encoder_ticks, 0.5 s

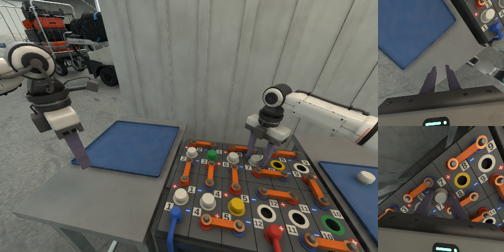R joints 82 47 -77 77 83 -95 93, 545 -323 35, 0 0 -100, -89 -45 0, 50. L joints 98 43 -81 89 -85 105 -4, 500 241 151, 0 0 -100, -77 -64 0, 30. Torso joints 313. Base. Camera 158 -12 463, 83 -11 -54, -13 -99 0
2976,2580,1171,2928,2990,966,3102,50,3160,2539,1128,3058,1086,3238,2008,30,313,0,0,2048

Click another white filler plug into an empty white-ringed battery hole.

2998,2577,1182,2926,2998,935,3103,50,3159,2538,1127,3057,1086,3238,2007,30,313,0,0,2048
